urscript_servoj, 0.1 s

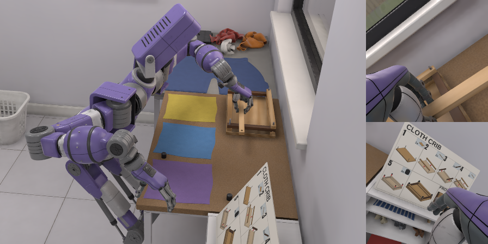R joints 118 119 -70 123 97 -66 6, 336 -466 203, 0 0 -100, 100 0 0, 96, tips 15 -12 123, 21 106 124, 4 106 125, -13 107 122. L joints 113 91 -84 136 54 -71 66, 434 335 112, 2 1 -100, -97 -25 -3, 17, tips 14 -29 125, 24 -60 125, 6 -61 125, -10 -42 56. Torso joints 368. Base. Camera 766 -1519 1209, -27 80 -53, 94 33 3
servoj([2.0574, 2.0742, -1.2298, 2.1448, 1.6927, -1.1604, 0.1010]) # right
rq_move(0) # right
set_thumb([0.015, -0.012, 0.123]) # right
set_index([0.021, 0.106, 0.124]) # right
set_middle([0.004, 0.106, 0.125]) # right
set_ring([-0.013, 0.107, 0.122]) # right
servoj([1.9763, 1.5852, -1.4619, 2.3788, 0.9441, -1.2449, 1.1549]) # left
rq_move(211) # left
set_thumb([0.014, -0.029, 0.125]) # left
set_index([0.024, -0.060, 0.125]) # left
set_middle([0.006, -0.061, 0.125]) # left
set_ring([-0.010, -0.042, 0.056]) # left
set_torso([0.368])
set_base([0.000, 0.000, 0.0000])

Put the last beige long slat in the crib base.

servoj([2.0574, 2.0740, -1.2279, 2.1451, 1.6924, -1.1619, 0.1015]) # right
servoj([2.0010, 1.7498, -1.4991, 2.3831, 0.9915, -1.1408, 1.0254]) # left
rq_move(250) # left
set_thumb([0.017, -0.051, 0.118]) # left
set_index([0.022, -0.050, 0.122]) # left
set_middle([0.006, -0.052, 0.121]) # left
